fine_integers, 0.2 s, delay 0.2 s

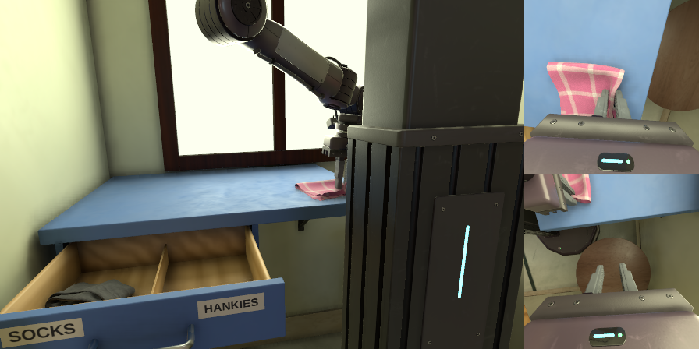R 363 -246 851, 1 21 -98, 100 -2 1, 29. L 277 -73 754, 7 7 -99, 3 -100 -7, 12. Base. Camera -420 251 941, 96 -16 -21, -17 -98 -3
36343,-24619,85096,-21333,-20957,-2300,2875,27712,-7265,75403,-30671,-424,-1109,1246,0,0,0

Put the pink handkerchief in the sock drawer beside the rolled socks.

36345,-24590,85099,-21334,-20957,-2285,2875,27612,-6205,75172,-30583,-446,-1116,645,6,11,2
